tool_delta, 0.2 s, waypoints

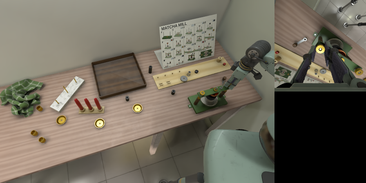R 498 780 505, 0 100 -1, -63 0 -78, 24. Base. Camera 941, -1 86 51, 100 1 0

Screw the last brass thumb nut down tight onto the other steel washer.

R500501499500500500515 B500500500
